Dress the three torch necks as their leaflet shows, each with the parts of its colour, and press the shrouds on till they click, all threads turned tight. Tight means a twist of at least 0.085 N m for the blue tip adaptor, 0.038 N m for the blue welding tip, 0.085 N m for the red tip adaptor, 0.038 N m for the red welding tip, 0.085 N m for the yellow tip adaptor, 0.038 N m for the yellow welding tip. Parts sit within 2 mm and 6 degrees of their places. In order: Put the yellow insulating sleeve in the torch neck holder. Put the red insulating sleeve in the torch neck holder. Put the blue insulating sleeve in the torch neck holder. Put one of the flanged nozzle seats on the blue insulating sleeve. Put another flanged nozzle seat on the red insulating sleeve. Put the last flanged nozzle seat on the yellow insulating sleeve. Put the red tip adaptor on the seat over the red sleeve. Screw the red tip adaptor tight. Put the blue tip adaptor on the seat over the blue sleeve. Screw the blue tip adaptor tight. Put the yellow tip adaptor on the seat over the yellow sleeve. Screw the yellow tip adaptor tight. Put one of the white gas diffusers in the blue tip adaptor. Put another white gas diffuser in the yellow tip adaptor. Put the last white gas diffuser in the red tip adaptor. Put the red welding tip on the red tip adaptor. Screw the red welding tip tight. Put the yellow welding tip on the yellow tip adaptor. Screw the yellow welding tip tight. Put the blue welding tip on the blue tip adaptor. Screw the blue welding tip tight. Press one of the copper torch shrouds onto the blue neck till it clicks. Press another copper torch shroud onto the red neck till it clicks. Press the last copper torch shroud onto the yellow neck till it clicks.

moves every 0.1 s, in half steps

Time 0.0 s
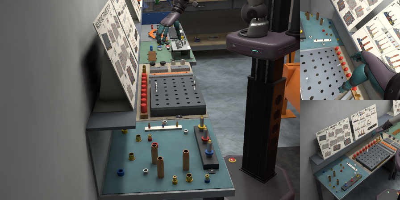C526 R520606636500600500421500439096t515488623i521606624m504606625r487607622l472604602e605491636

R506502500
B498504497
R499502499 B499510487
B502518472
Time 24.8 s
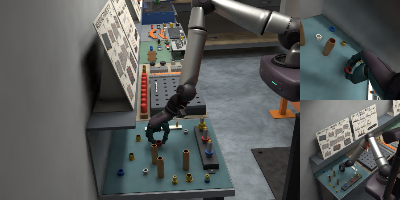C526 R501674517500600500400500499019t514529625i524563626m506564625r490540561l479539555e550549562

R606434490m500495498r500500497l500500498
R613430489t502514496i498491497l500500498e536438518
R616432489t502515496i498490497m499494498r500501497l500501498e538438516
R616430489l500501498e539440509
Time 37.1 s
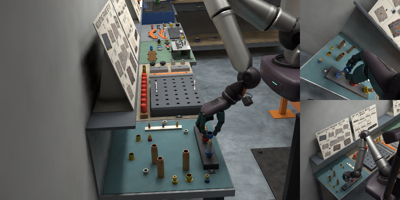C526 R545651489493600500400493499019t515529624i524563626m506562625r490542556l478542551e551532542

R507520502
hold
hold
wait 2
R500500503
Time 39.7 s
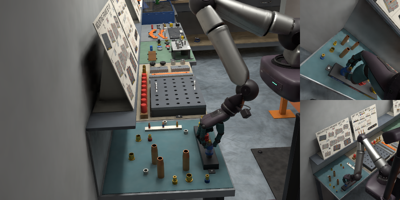C526 R545662489494600497400494499019t515529624i524563626m506562625r490543556l478542551e545545541

R503514500
R501512501
R501514501
R501514501
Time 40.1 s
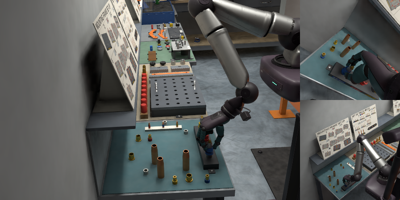C526 R545665489494600497400494499019t515529624i524563626m506562625r490543556l478542551e544548540

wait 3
R503500500
hold
Rt501509498i499493498m500498499
Rt500502500i500498500m500499500
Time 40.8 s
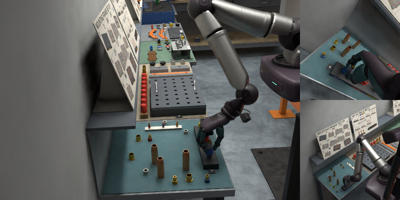C526 R545666489494600497400494499019t515529624i524563626m506562625r490543556l478542551e543549540

R501498501500498500500t500498500i500502500m500502500
Rt500497500i500504500m500504500
R501490501t500496500i500505500m500505500
R501468501
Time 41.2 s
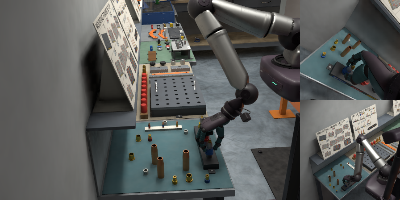C526 R545666489494600497400494498026t515526624i524567626m506566625r490543556l478542551e544549540

R501442501500494500500t500499500i500503500r500498503l500499503
R499426499501468499500i500501499m500501500r500499503e547404538
R493428493503438497500m500501500r500498507l501498506
R479446478504414496500r500500504l501499504
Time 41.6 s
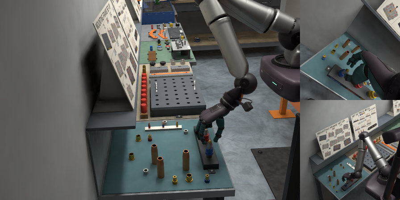C526 R545657489494600497401494489029t515525624i524569626m506568625r490542559l478541553e550535544

R467466462504404496500r500499503l500500503
R456486451506400497500r500500502l500500502
R450502445506402497500r500500502
R449518444504410496500r500500502
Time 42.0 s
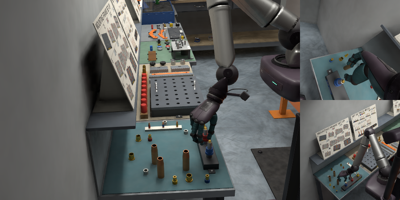C526 R539652482498600498420497440029t515525624i524569625m506569625r490541563l478540557e557525548

R449536444503426497500r500500502l501500501
R449558444501452499500
R450576445r500499501l501500501
R455580449r500499501
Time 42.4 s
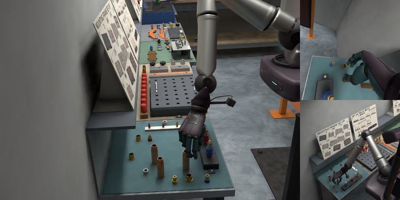C526 R529660472500600500451500413029t515525624i524569625m506569625r490541565l479540559e550535545

R464572457l500499501
R477558473
R488542484
R494524494
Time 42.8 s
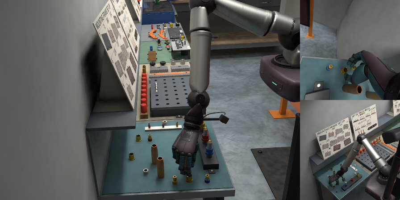C526 R524670466500600500451500413029t515525624i524569625m506569625r490540566l479539560e544546539

hold
hold
hold
R503510500
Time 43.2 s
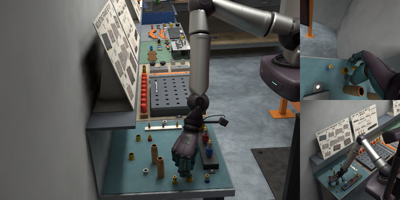C526 R524672465500600500451500413029t515525624i524569625m506569625r490540566l479539560e544547539

R503522500
R504528499
R503526500
hold
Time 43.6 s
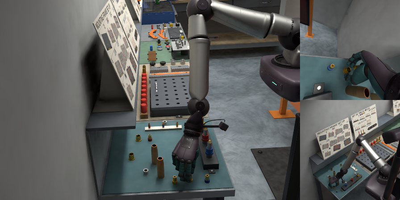C526 R524677465500600500451500413029t515525624i524569625m506569625r490540566l479539560e543551539

hold
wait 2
Rt500505500i500496500m500495500
hold
Rt500505500i500496500m500495500
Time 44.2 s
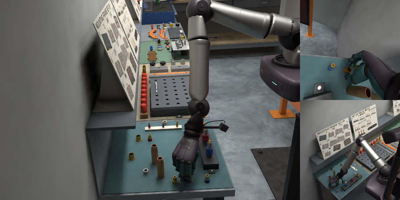C526 R524677465500600500451500413023t515528624i524567625m506566625r490540566l479539560e542552539

Rt500504500i500495500m500495500
Rt500504500m500495500
Rt500504500i500495500m500495500
Rt500499500i500495500m500500499
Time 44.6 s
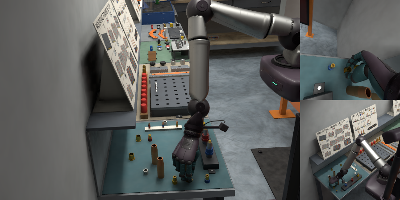C526 R524677465500600500451500413015t515531625i524562625m506561626r490540566l479539560e542552539

Ri500495500m500500499
Rt500502499i500499500m500498499
Rt501509498i499499499m500496499r500500499l500500499
Rt501514496i499497498m500494498r500500497l501500497
